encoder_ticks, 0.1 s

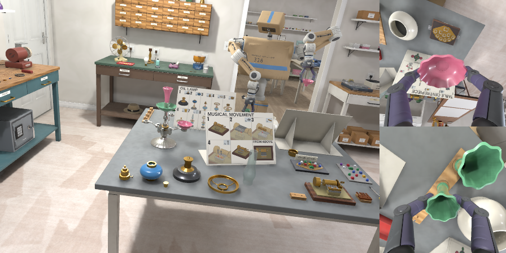R joints 83 -4 -126 59 -55 11 30, 425 -102 86, 0 0 -100, -64 77 0, 34, tips 0 -25 146, 0 26 147. L joints 140 35 -119 128 -73 18 111, 360 284 393, 23 11 -97, -41 91 0, 78, tips 0 48 146, 0 -46 147. Torso joints 588. Base. Camera 2574 -330 766, -93 -9 -36, -13 99 10
2992,1997,616,2718,1420,2170,2385,34,0,-25,146,0,26,147,3638,2452,689,3509,1214,2250,3308,78,0,48,146,0,-46,147,588,0,0,2048

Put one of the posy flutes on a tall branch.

2991,1996,615,2715,1421,2171,2384,26,0,-23,145,0,23,146,3638,2452,690,3510,1214,2250,3308,63,0,41,146,0,-36,147,588,0,0,2048
